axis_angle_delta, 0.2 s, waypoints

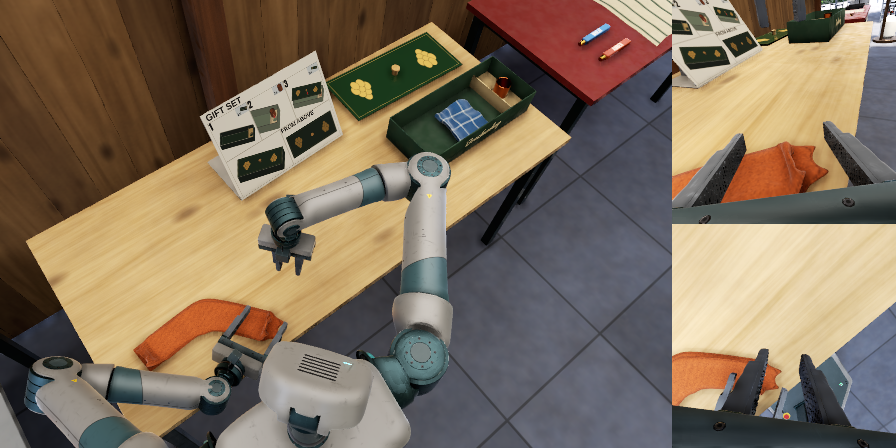R 474 -160 173, 0 0 -100, -68 -73 0, 40. L 419 -57 50, 56 -74 -36, -80 -60 0, 100. Base. Camera -67 60 1435, 41 -27 -87, -49 -87 4

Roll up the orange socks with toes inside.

right position: 0.0 0.0 0.0; rotation: -1.00 -0.05 -0.06 0.1
left position: -0.1 0.0 -3.3; rotation: -0.43 -0.67 0.60 0.6
base: 0.0 0.0 0.0
